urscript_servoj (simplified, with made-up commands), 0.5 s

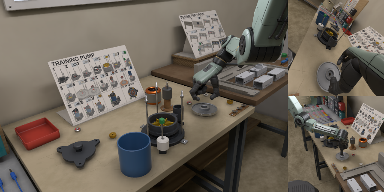R joints 40 24 60 35 -97 -108, 517 -224 60, 0 1 -100, 37 93 1, 30, tips 21 22 134, 22 89 133, 8 53 88, -14 48 79. Torso joints 820. Base. Camera -148 509 516, 78 -48 -40, -55 -83 -6
servoj([0.7017, 0.4251, 1.0467, 0.6156, -1.6897, -1.8857])
rq_move(189)
set_thumb([0.021, 0.022, 0.134])
set_index([0.022, 0.089, 0.133])
set_middle([0.008, 0.053, 0.088])
set_ring([-0.014, 0.048, 0.079])
set_torso([0.820])
set_base([0.000, 0.000, 0.0000])

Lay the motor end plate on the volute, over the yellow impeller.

servoj([0.7035, 0.4428, 0.9746, 0.6091, -1.6410, -1.9214])
rq_move(185)
set_thumb([0.022, 0.021, 0.131])
set_index([0.022, 0.091, 0.133])
set_middle([0.008, 0.053, 0.089])
set_ring([-0.014, 0.048, 0.080])
set_base([0.000, 0.000, 0.0001])
